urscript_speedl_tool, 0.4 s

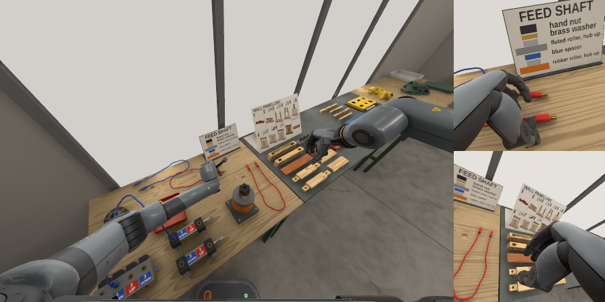R 308 397 372, 0 100 0, 0 0 100, 27, tips 17 25 124, 25 68 124, 6 69 125, -15 69 121. L -55 710 536, 42 88 23, 62 -9 -78, 15, tips 17 -25 107, 26 -68 109, 6 -44 75, -13 -40 67. Base. Camera 748, 0 71 70, 100 0 0

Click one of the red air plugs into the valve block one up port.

speedl(in_tool([0.000, 0.000, 0.000, 0.00, 0.00, 0.00]), a=5) # right
rq_move(182) # right
set_thumb([0.000, 0.000, 0.000]) # right
set_index([0.000, 0.000, 0.000]) # right
set_middle([0.000, 0.000, 0.000]) # right
set_ring([0.000, 0.000, 0.000]) # right
speedl(in_tool([0.000, -0.002, 0.085, 0.00, 0.00, 0.00]), a=5) # left
rq_move(215) # left
set_thumb([0.000, 0.000, 0.000]) # left
set_index([0.000, 0.000, 0.000]) # left
set_middle([0.000, 0.000, 0.000]) # left
set_ring([0.000, 0.000, 0.000]) # left
set_base([0.000, 0.000, 0.000])
